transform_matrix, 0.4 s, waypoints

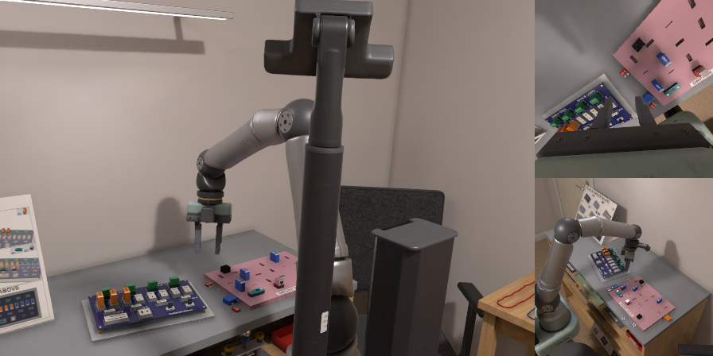R 496 -23 116, -13 11 -99, -65 -76 -1, 40. Base. Camera -530 623 625, 75 -61 -25, -62 -78 4
matrix: 0.753 -0.646 -0.125 0.496 -0.636 -0.763 0.114 -0.023 -0.169 -0.006 -0.986 0.116; gripper: 0.040
base: 0.000 0.000 0.000

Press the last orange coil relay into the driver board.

matrix: 0.516 -0.855 -0.054 0.488 -0.851 -0.519 0.085 -0.167 -0.100 0.002 -0.995 0.116
